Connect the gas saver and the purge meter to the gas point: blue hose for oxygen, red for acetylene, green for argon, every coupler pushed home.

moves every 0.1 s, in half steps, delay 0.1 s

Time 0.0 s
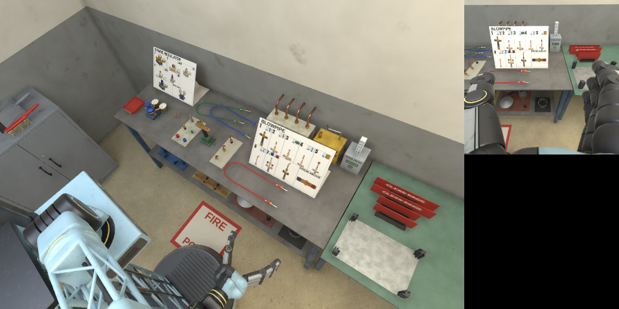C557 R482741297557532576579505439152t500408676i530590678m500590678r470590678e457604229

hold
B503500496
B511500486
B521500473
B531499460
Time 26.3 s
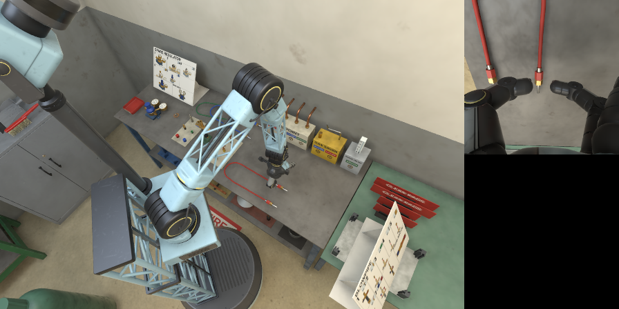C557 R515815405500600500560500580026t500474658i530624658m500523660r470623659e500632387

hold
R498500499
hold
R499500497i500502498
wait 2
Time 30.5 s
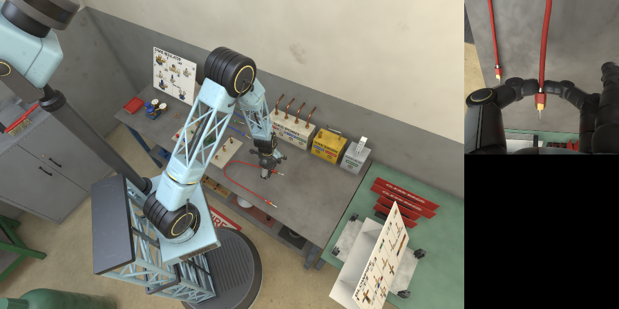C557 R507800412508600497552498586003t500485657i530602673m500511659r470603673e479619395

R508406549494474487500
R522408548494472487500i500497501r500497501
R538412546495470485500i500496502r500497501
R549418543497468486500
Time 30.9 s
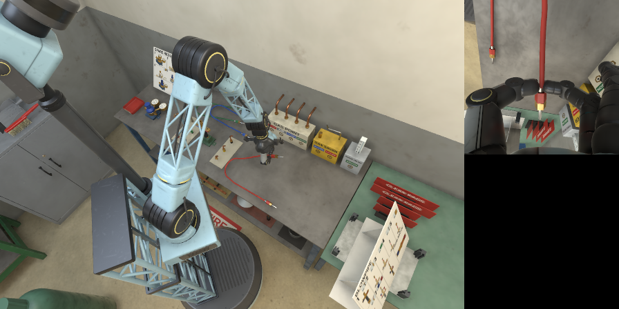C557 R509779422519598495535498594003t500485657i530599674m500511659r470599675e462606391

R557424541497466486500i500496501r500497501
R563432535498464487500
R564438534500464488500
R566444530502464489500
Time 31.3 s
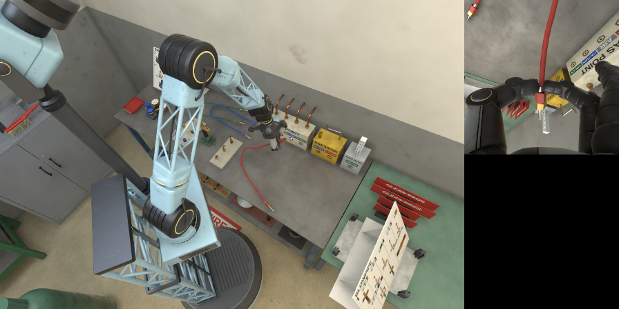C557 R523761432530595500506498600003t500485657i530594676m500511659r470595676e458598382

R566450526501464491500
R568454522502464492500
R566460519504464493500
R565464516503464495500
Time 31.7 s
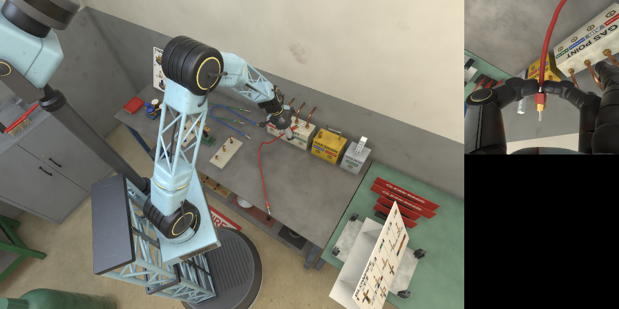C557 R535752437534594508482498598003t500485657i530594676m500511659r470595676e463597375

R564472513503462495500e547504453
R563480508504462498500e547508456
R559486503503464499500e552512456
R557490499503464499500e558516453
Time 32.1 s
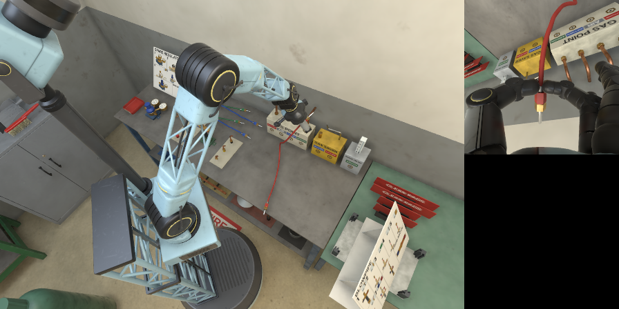C557 R551745440533592521453497588003t500485657i530594676m500511659r470595676e475598364

R552500494502462501500e562520451
R548508489501462503500e565526450
R542514485500462504500e570532446
R536520482500462504500
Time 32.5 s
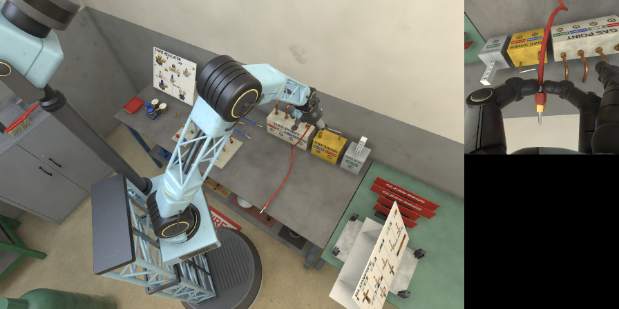C557 R562745439525592528430497572003t500485657i530594676m500511659r470595676e489604354

R533530480497462505500
R528538477494464506500
R518548478494464506500
R509558477491464507500
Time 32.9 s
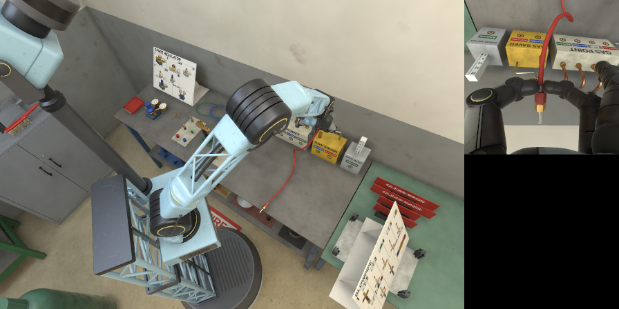C557 R568752434514594531413496550003t500485657i530594676m500511659r470595676e504614343

R496570479490466505500
R479584485487470506500
R462588493487474506500
R449588504485482505500
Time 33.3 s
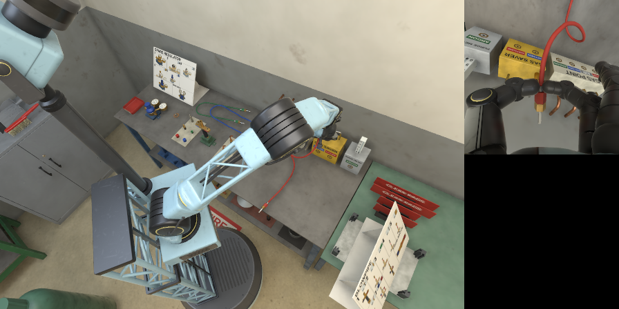C557 R566766431503597526405495530003t500485657i530594676m500511659r470595676e513623342

R439584512486490503500
R430578523487494502500t500519488i500500501m500471479r500499500
R427572529489500503500t500521487m500468476
R424568534492504502500
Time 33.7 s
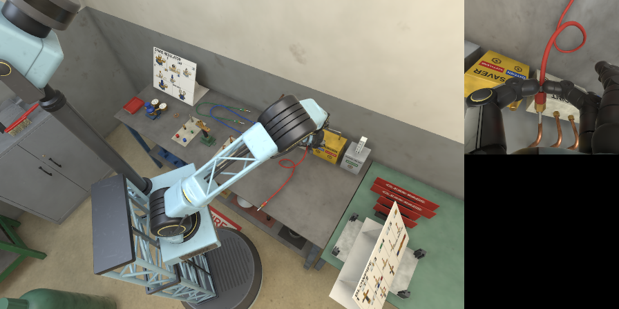C557 R554785433498599517402494521003t500485657i530594676m500511659r470594676e516631353

R422564540492506502500r500501500
R422558544492508502500
R419558545492510502500
R421556546492512502500
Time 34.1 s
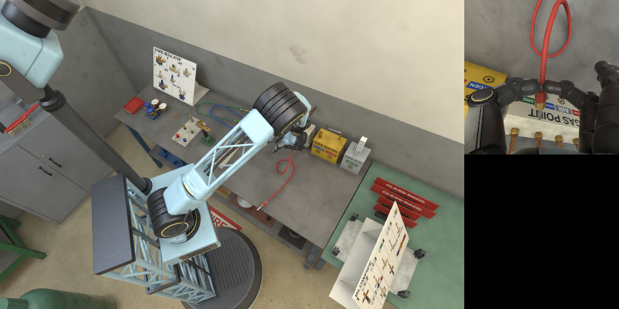C557 R537799441496599511403493525003t500485657i530594677m500511660r470595676e512636371

R421552550493514500500
R422550556495516501500
R423546559496520502500
R425544560496522502500e449530586
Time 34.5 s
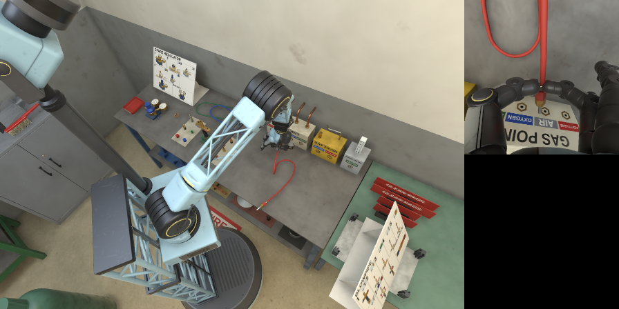C557 R518812454495600505408493537002t500485657i530594677m500511660r470595676e503644395

R430538563497522501500
R440532562497522501500
R455524555499522502500
R468514546499520502500
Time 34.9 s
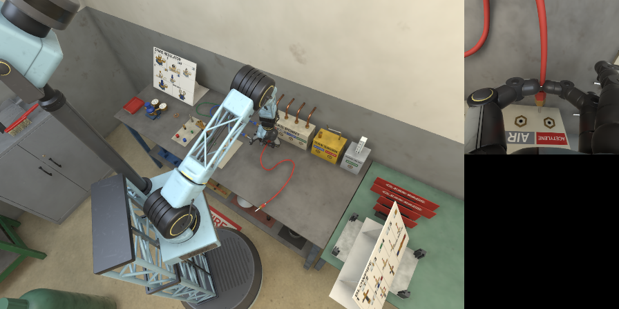C557 R505819466495600504414493551002t500486657i530594677m500511660r470595676e494649407

R480506533500514500500
R491502515t500518488i500501499m500470478
Rt500516489i500502499m500472481r500502499
Rt500514491i500504498m500475484r500504498
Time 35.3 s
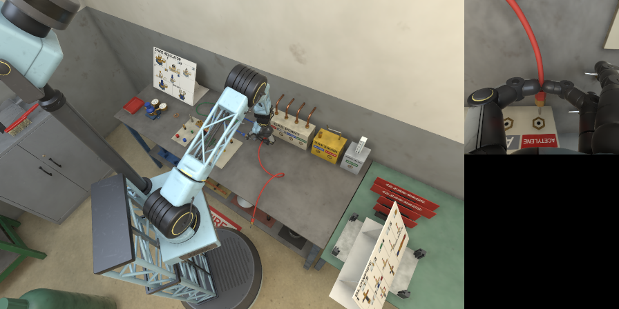C557 R500822473495600504420493560002t500486657i530594677m500511660r470595676e490652413

R500498500t500512493i500506497m500478487r500506497
Rt500510494i500507496m500481489r500507497
Rt500508495i500508496m500485491r500507496
Rt500508496i500508496m500486492r500507496
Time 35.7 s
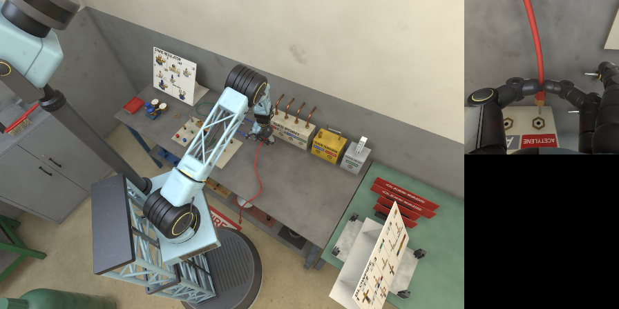C557 R500821473494600504420493560002t500486658i530601673m500511661r470602673e490652413

Ri500506496m500485491r500506496
Rt500509495i500504497m500484490r500505497
Rm500483490
Rt500510494m500483489
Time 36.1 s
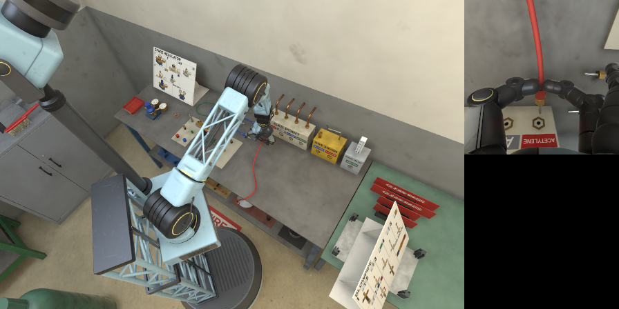C557 R501821473495600504420493560003t500485658i530608669m500511661r470608669e490652413

Rm500482489
Rt500511494m500481488
Ri500499501r500499501
Rt500512493m500480487
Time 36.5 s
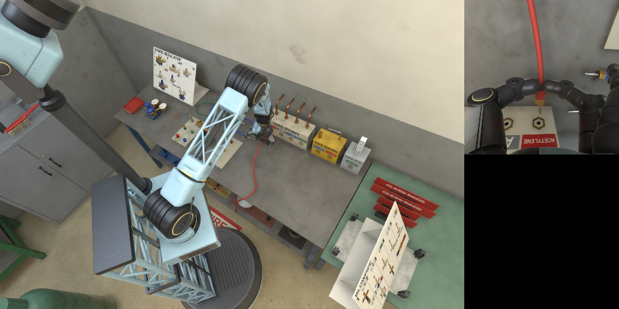C557 R501821473495600504420493560003t500485658i530609668m500511661r470609668e490652413

hold
Rt500513493i500498501m500479486r500498501
hold
Rt500514492i500498501m500477485r500498501
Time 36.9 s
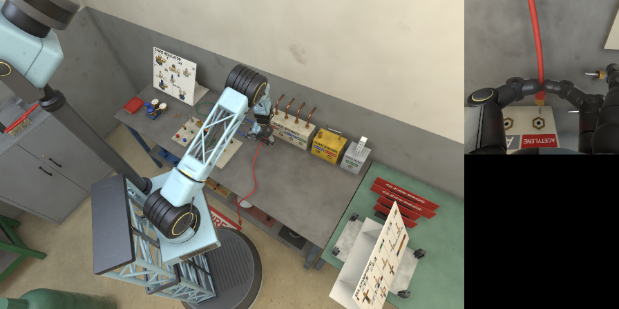C557 R501821473495600504420493560002t500486658i530608669m500511661r470608669e490652413

hold
Rt500515491i500498501m500476484r500498501
Rm500475483
hold
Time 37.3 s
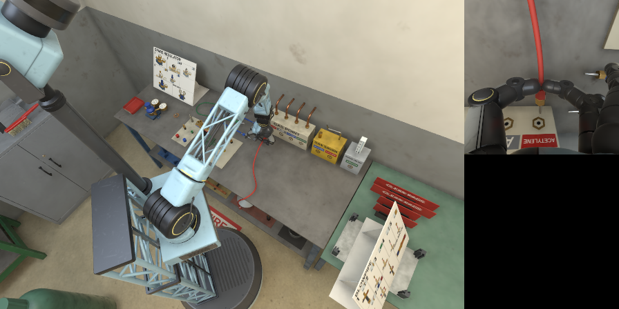C557 R501821473495600504420493560002t500486658i530606670m500511661r470605671e490652413

Rt500516490i500498501m500474482r500498501
Rt500516489i500498502m500473481
hold
Rt500517489i500498501m500472480r500498501
